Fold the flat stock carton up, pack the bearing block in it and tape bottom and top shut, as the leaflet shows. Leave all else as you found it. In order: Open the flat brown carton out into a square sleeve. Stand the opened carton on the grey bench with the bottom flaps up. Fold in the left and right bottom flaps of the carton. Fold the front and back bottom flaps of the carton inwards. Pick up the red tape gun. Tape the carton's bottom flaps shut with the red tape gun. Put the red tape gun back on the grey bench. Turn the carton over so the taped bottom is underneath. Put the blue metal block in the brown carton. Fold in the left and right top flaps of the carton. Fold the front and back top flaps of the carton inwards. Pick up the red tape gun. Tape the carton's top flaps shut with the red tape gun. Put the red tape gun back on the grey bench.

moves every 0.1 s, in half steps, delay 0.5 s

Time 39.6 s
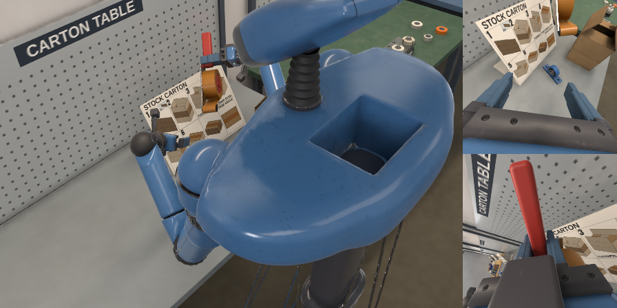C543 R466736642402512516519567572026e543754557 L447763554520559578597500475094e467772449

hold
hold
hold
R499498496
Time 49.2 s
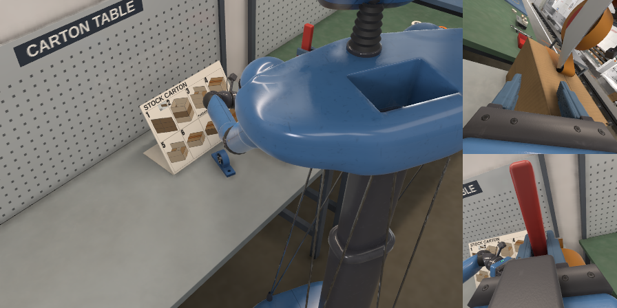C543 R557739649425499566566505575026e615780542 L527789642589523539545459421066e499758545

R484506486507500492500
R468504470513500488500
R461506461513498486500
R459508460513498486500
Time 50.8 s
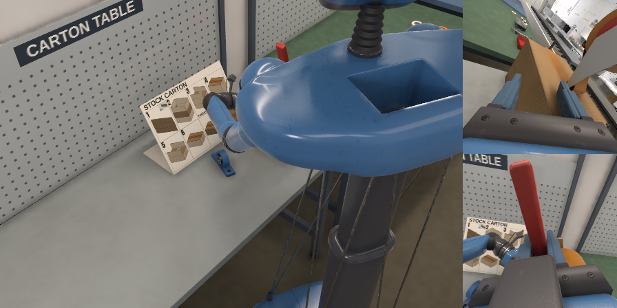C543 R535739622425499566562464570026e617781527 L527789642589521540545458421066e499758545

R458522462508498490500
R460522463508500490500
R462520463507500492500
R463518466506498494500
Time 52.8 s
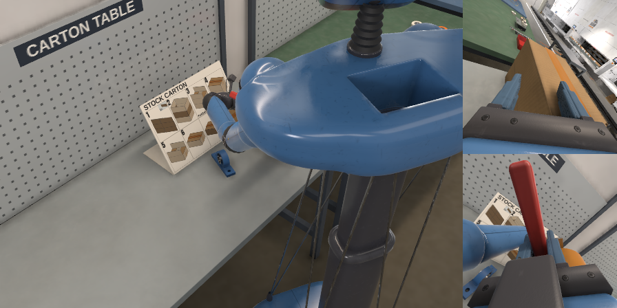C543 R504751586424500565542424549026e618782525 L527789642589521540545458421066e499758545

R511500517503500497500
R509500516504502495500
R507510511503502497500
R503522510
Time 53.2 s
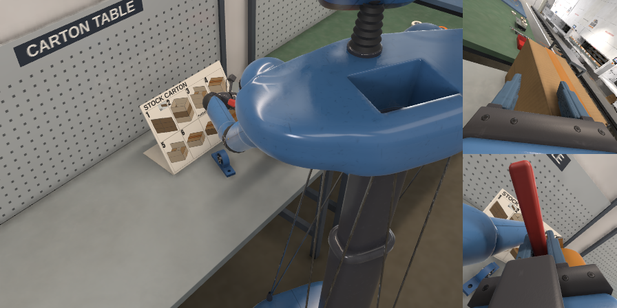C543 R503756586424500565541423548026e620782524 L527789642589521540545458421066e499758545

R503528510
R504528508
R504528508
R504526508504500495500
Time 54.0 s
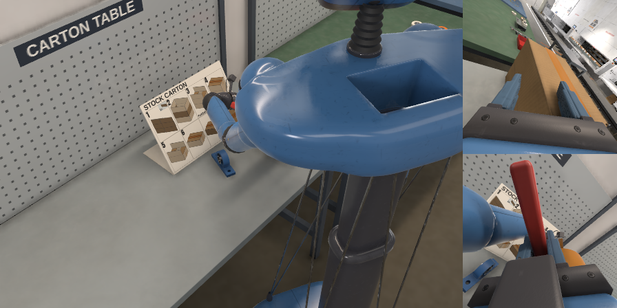C543 R505762588424500565541423548026e622781523 L527789642589521540545458421066e499758545

R527472533479500518500
R527474533481502519500
R516484522490502511500
R505494510497500501500
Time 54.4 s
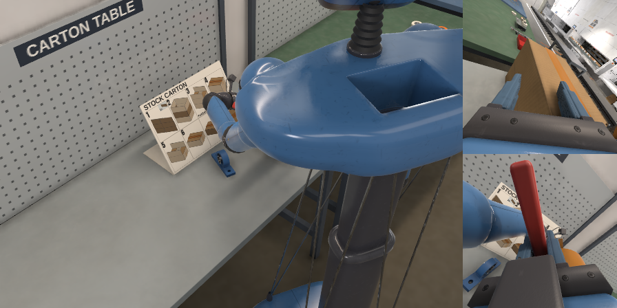C543 R508761591424500565547430554026e623781523 L527789642589521540545458421066e499758545

hold
hold
R494478498494500504500 L503520499
R492454497488500511500 L503514499
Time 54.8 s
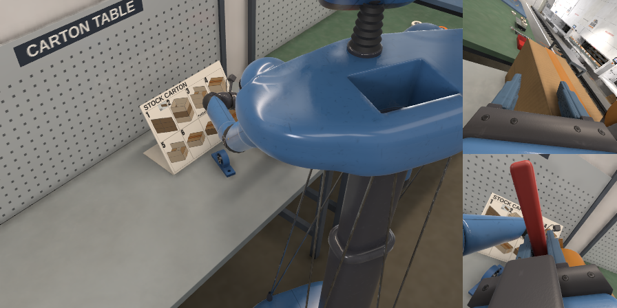C543 R512756596424500566554443562026e624781522 L527789642589521540545458421066e499758545

R506430513482500515500 L503506499
R524416534479500518500 L503496499
R537418545481500519500 L503486499
R544426549483500517500 L502480501
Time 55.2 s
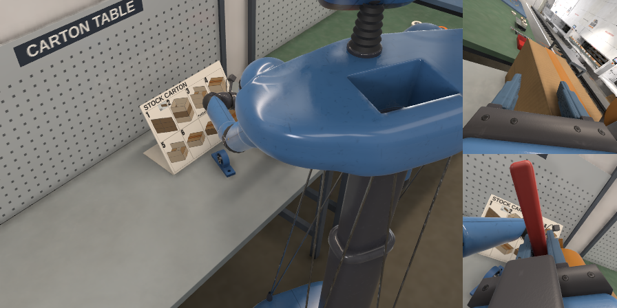C543 R512755596424500565555445563026e623781523 L527789642589522540545458421066e499758545

R551438556484500516500 L501484498
R557452562485502514500 L501490498
R560468570487502512500 L501496498
R565478575490500511500
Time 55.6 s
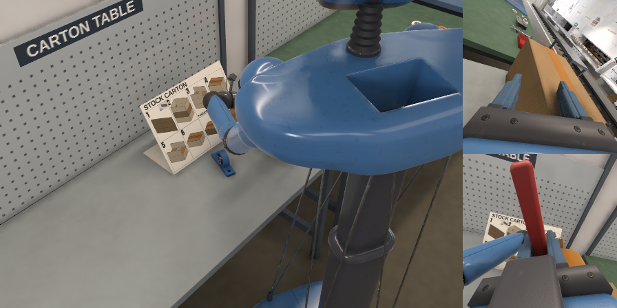C543 R516738602424501565561464571026e617782526 L527788642589524540546458422065e499760544

R568482579488500511500
R569484577488502511500
R566488572486502510500 L501496498
R561496562482502511500 L501494496
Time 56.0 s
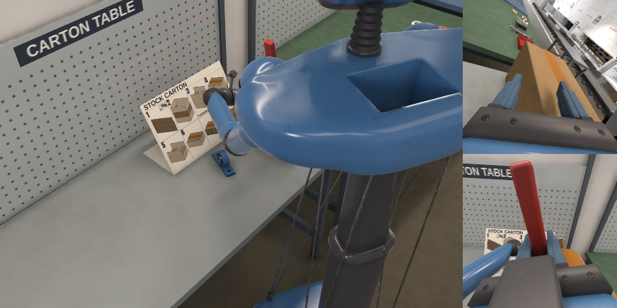C543 R528728615424500565564480574026e612781532 L527786642588525540546459421065e500760543

R551512537473504510500 L500490494
R540532514463504508500 L501486492
R528550486453504507500 L500480489
R518564466445504506500 L498476487501500498500
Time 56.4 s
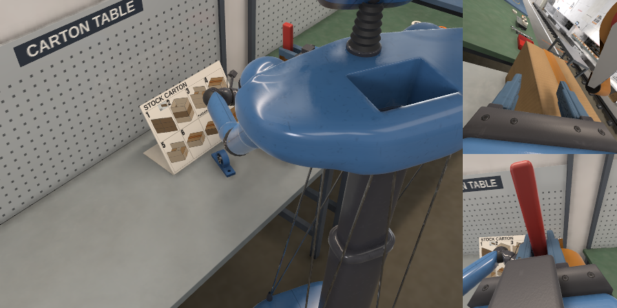C543 R543725632424501565565494576026e611780541 L527785642589525540546459421065e500760543

R514574458443508506500 L498474487
R513574456442512503500 L500474487
R514576454442514503500 L500472487
R516576455442518503500 L500474487
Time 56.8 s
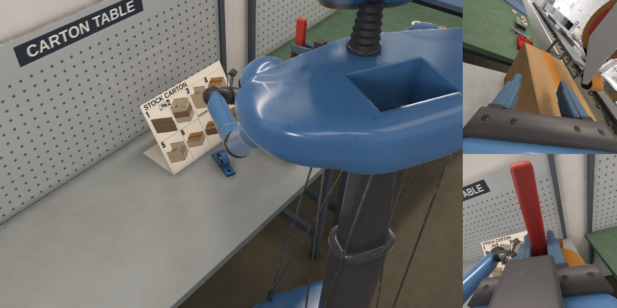C543 R553734636425517564567524571026e613779544 L527782641589525540546459421065e500762542

R518576455442522501500 L501474485
R516576453443524499500 L501474485501502498500
R516574453446528498500 L500474487
R518574453446530496500 L500474487
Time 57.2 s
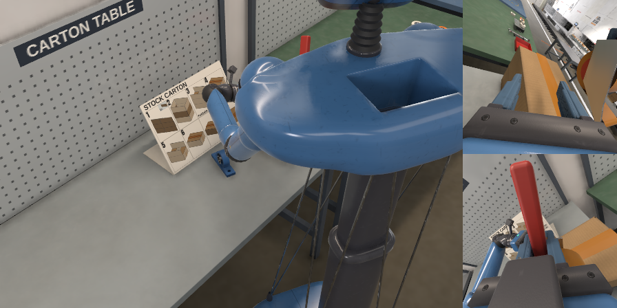C543 R556748627429539559570550551026e615781537 L527777638589524540546459421065e500764539

R518572453447534494500 L500474487500500500500
R518572453449536493500 L500474487
R518572453455538491500 L500474487
R521572452455542489500 L500474487
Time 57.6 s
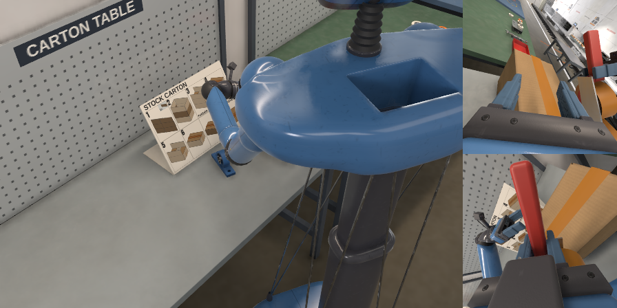C543 R559766617439562550576564512026e616781531 L527771635589523539546459421065e501765537

R521570452457544489500 L500474487
R520568454460546488500 L500474487
R520568454465548486500 L500474487499500502500
R520568454468548483500 L500474487
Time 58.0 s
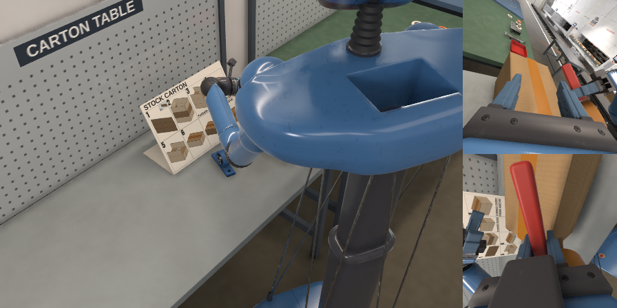C543 R563782608455581538576557468026e618781527 L527766633589524539546459421065e501766535

R521566452468550483500 L500474487
R520560456472548484500 L500478487
R512536472482528490500 L501486492
R504508489492508497500
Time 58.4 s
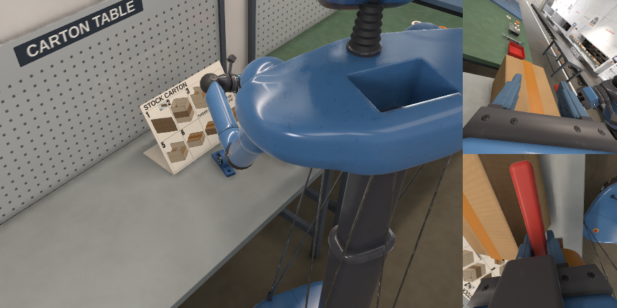C543 R568798598476594525561535429026e620782523 L527760630589524539546459421065e501767534

L500498500
R500496500499500504500
R500498500497500503500
R498498499497500503500
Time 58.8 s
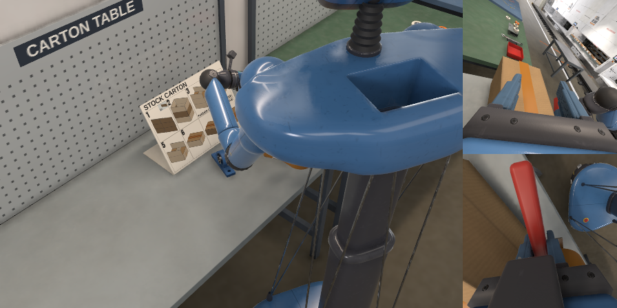C543 R572811589494599512538514409026e620781523 L527756628589525539546459421065e501767534

R498496499
hold
R501496498
R503498499
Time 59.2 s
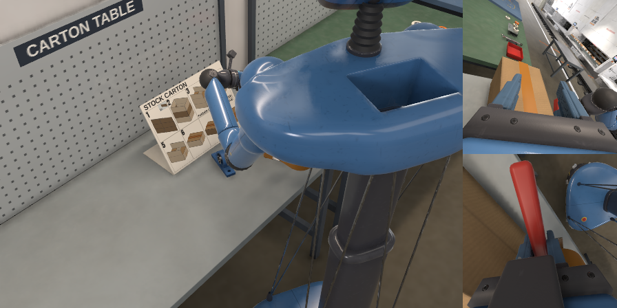C543 R572811589494599511538513408026e620781523 L527756628589525539546459421065e501767534

R504498499497500503500 L502498501
hold
R500496500499500502500 L502500501
hold
hold
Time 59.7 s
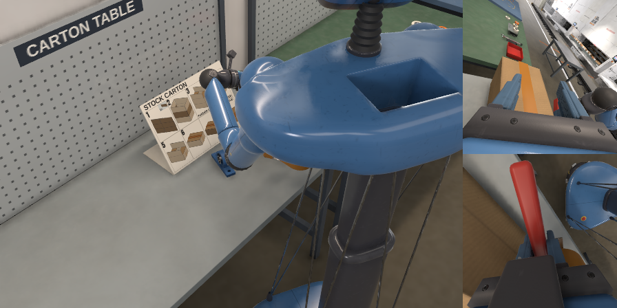C543 R572811589493599511538513408026e620781523 L527756628589524539546459421065e501767534

B499500501
L501498498 B496502509
B490506521
B483510534
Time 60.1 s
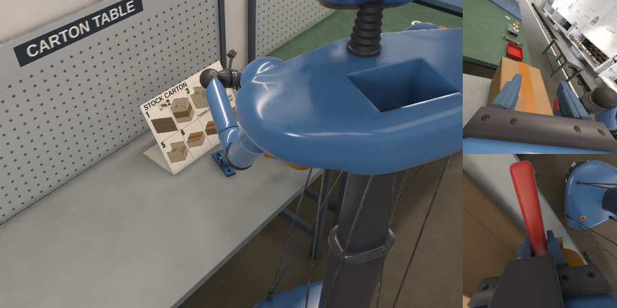C543 R572811589493599510538512408026e620781523 L527756628589524539546459421065e501767534

B477513545
B473515555
R499494491 B469517563
B465518569
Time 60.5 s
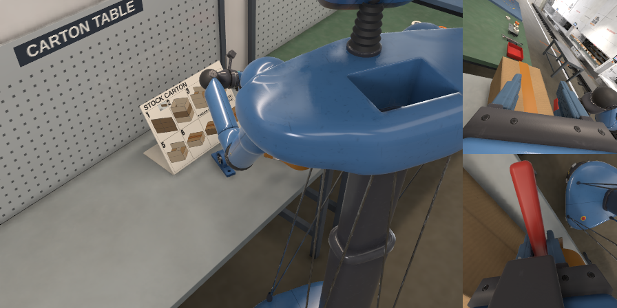C543 R570811589492599510540512409026e619781522 L525756627588525541548459422065e499767529

B463518573
B463519575
B463519574
B464519572
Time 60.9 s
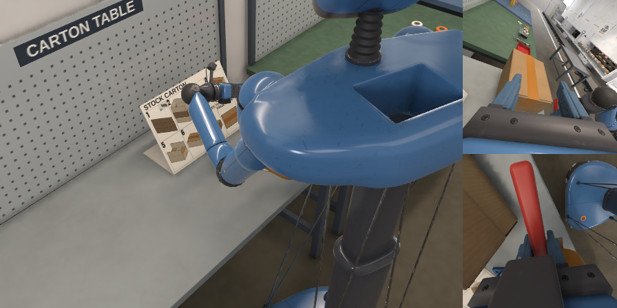C543 R553811574491599509553512416026e611781515 L503756605581524553558459430065e492767503

B467517567
B471516560
B475513551
B480511541
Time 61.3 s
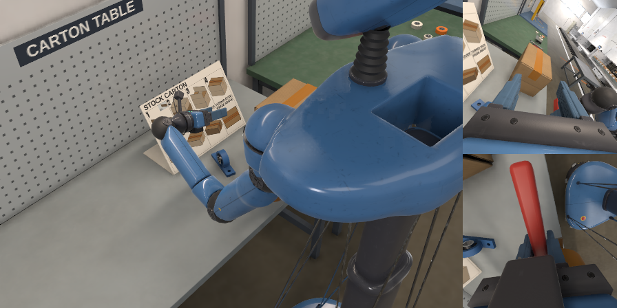C543 R533811549489599507570512430026e602781504 L477755568567524570573459445065e489767466

B486508530
B492505517
hold
hold
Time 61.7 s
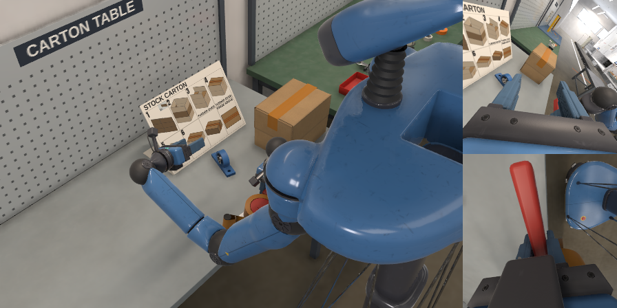C543 R521811523488599505582513445026e597781494 L462755530552524582582459460065e493767435

hold
hold
hold
hold
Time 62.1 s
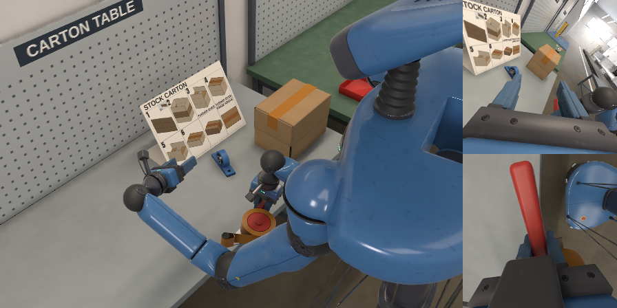C543 R517811513488599504586513451026e596781491 L458755515545524586585459467065e495767426

R465510522497500497500
R430524548496500492500
R414528559496502492500
R414528559496502492500
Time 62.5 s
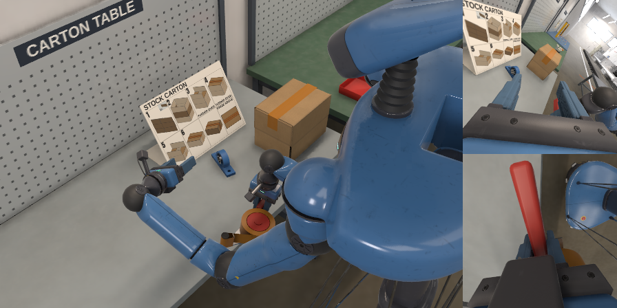C543 R517811514488599504586512451026e596781491 L458756517546525586585459467065e495767426

R416526558494502492500
R420526553496500494500
R435530541497500497500
R453538530497500497500
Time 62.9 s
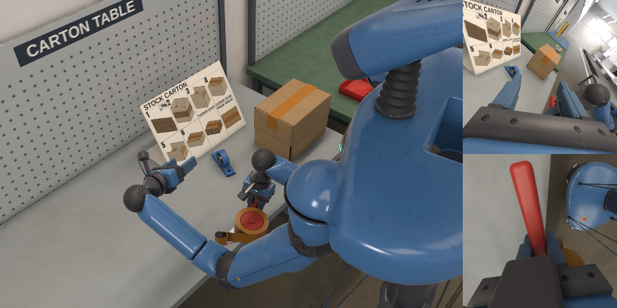C543 R505816522493600503587508451026e582781495 L458755516545525586585459467065e495767426

R475548517
R492550506
R500540500
R503526499497500501500
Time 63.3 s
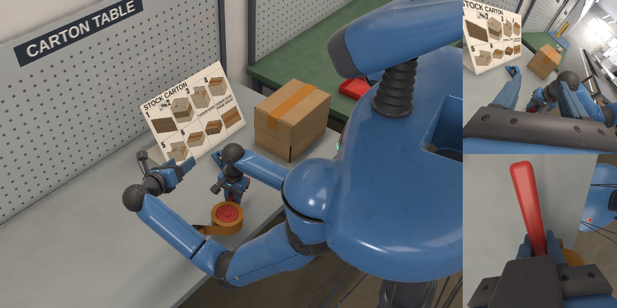C543 R490822532499600501587502450026e563775504 L458756516545525586585459467065e495767426

hold
R501500498
hold
hold
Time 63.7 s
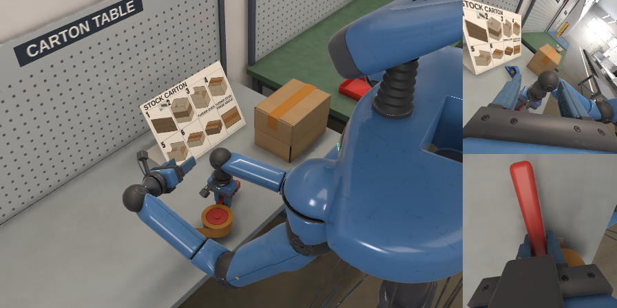C543 R485834536500600500586500450026e559774505 L458756516546525586585459467065e495767426

hold
hold
hold
R499498497
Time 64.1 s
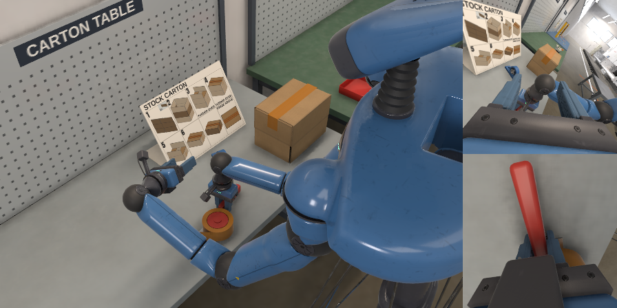C543 R485836535500600500586500450026e559774505 L458755516546524586585459467065e495767426

hold
hold
hold
R501500498500500500524
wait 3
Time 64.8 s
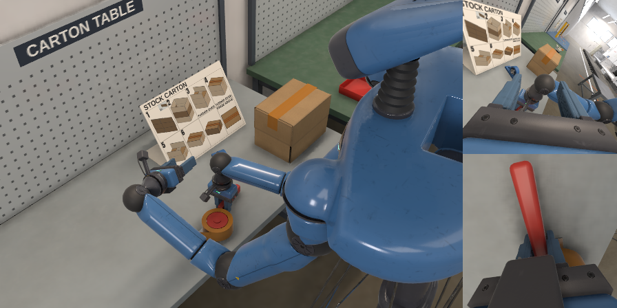C543 R485836535500600500587500450026e559773505 L458755516546524586585459467065e495767426

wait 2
R500476500
R500434500
R500406500
R502402501500498500500 L501500498501500503500
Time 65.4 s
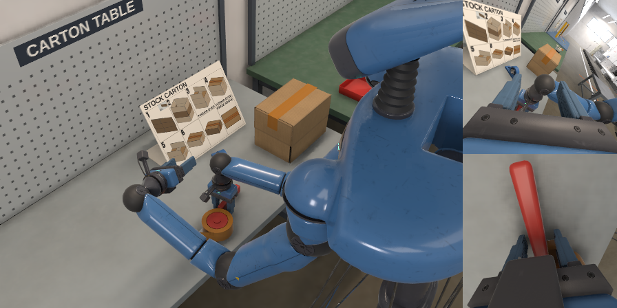C543 R485836535500600500586500450050e559773505 L458755516546524586585459467065e495767426

R501414503499488504505 L499502491506504515505
R503432503495474509500 L496506482513508530500
R504452506491462514500 L492510474519510543504
R504468508490454518500 L492514470524514553500
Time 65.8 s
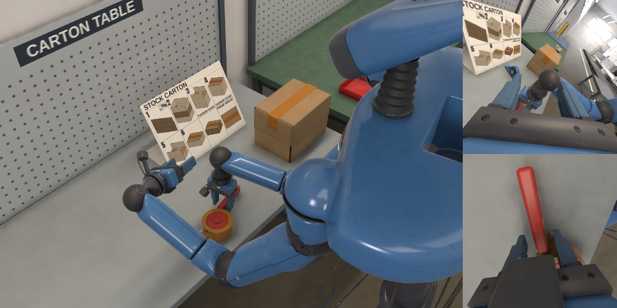C543 R485824535500600500586500450050e559773505 L458755516546524586585459467065e495767426

R506474508491450520503 L490514467526516560500
R506476506490448522500 L489514464525516562500
R506476506492448523503 L489514464525516562500
R506476508495448526500 L489516464525518562503
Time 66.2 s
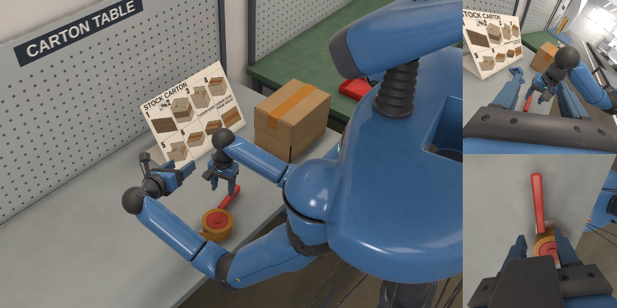C543 R485808536491599495595507470055e559773507 L457757512544526586590486458070e496768424

R506476508498450529500 L491516465525518562505
R506476508498450529500 L489514464525518562500
R506474506500450530505 L490514463523520561507
R506474508502452530500 L490514463523520561500
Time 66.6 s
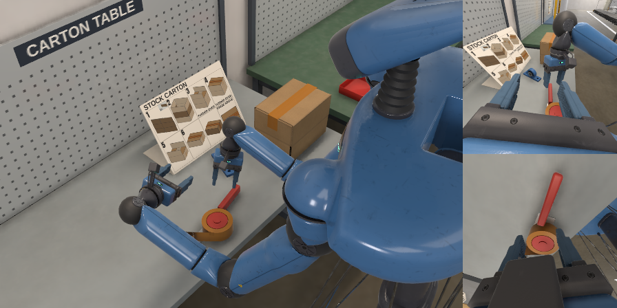C543 R487802538479596483597523508061e563774509 L454761504542530586578536449069e497769420

R506476508504452531503 L491514465523520561500
R506474508505452534500 L489516464523522561500
R506474506507454534503 L489516464521522560503
R507474509507454534500 L489514464521522562500
